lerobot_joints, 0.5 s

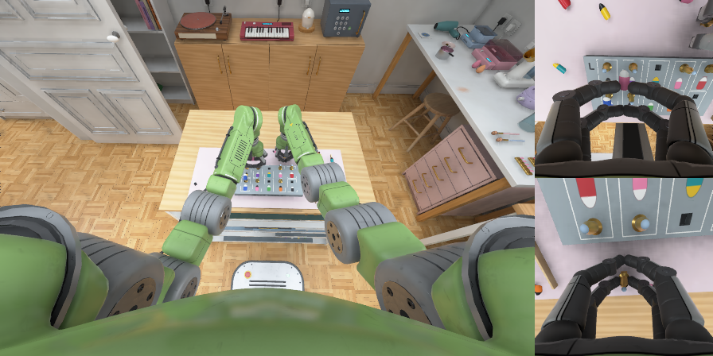R joints -13 41 10 37 146 106 72, 633 -71 35, 0 0 -100, 4 100 0, 0, tips 18 -5 146, 18 7 146, -18 12 147, -18 -12 147. L joints -15 3 61 37 136 126 -119, 546 73 104, 0 0 -100, 0 -100 0, 8, tips 18 12 130, 18 -12 132, -18 -6 130, -18 6 130. Torso joints 780. Base. Camera 100 1 789, 48 1 -88, 2 -100 0
{"right_j1.pos": -13.0, "right_j2.pos": 40.9, "right_j3.pos": 9.5, "right_j4.pos": 36.8, "right_j5.pos": 146.4, "right_j6.pos": 105.7, "right_j7.pos": 72.1, "right_grip.pos": 0, "right_thumb_x.pos": 18.4, "right_thumb_y.pos": -5.2, "right_thumb_z.pos": 146.4, "right_index_x.pos": 18.4, "right_index_y.pos": 7.5, "right_index_z.pos": 146.2, "right_middle_x.pos": -18.4, "right_middle_y.pos": 11.6, "right_middle_z.pos": 147.3, "right_ring_x.pos": -18.4, "right_ring_y.pos": -11.9, "right_ring_z.pos": 147.1, "left_j1.pos": -15.2, "left_j2.pos": 2.5, "left_j3.pos": 60.9, "left_j4.pos": 37.3, "left_j5.pos": 135.5, "left_j6.pos": 125.8, "left_j7.pos": -119.4, "left_grip.pos": 6, "left_thumb_x.pos": 18.5, "left_thumb_y.pos": 11.9, "left_thumb_z.pos": 130.2, "left_index_x.pos": 18.4, "left_index_y.pos": -12.0, "left_index_z.pos": 131.9, "left_middle_x.pos": -18.4, "left_middle_y.pos": -6.0, "left_middle_z.pos": 129.8, "left_ring_x.pos": -18.4, "left_ring_y.pos": 5.6, "left_ring_z.pos": 130.0, "t1.pos": 780.1, "forward.pos": 0.0, "left.pos": 0.0, "turn_left.pos": 0.0}

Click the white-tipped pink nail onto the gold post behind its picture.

{"right_j1.pos": -13.1, "right_j2.pos": 38.5, "right_j3.pos": 13.9, "right_j4.pos": 39.2, "right_j5.pos": 143.2, "right_j6.pos": 112.0, "right_j7.pos": 68.9, "right_grip.pos": 0, "right_thumb_x.pos": 18.4, "right_thumb_y.pos": -2.7, "right_thumb_z.pos": 145.1, "right_index_x.pos": 18.4, "right_index_y.pos": 2.4, "right_index_z.pos": 143.8, "right_middle_x.pos": -18.4, "right_middle_y.pos": 4.6, "right_middle_z.pos": 145.0, "right_ring_x.pos": -18.4, "right_ring_y.pos": -4.0, "right_ring_z.pos": 144.2, "left_j1.pos": -15.2, "left_j2.pos": 2.5, "left_j3.pos": 60.9, "left_j4.pos": 37.3, "left_j5.pos": 135.5, "left_j6.pos": 125.8, "left_j7.pos": -119.4, "left_grip.pos": 0, "left_thumb_x.pos": 18.5, "left_thumb_y.pos": 6.8, "left_thumb_z.pos": 127.2, "left_index_x.pos": 18.4, "left_index_y.pos": -2.9, "left_index_z.pos": 126.3, "left_middle_x.pos": -18.4, "left_middle_y.pos": 0.8, "left_middle_z.pos": 126.2, "left_ring_x.pos": -18.4, "left_ring_y.pos": -1.2, "left_ring_z.pos": 126.4, "t1.pos": 780.0, "forward.pos": 0.0, "left.pos": 0.2, "turn_left.pos": 0.0}
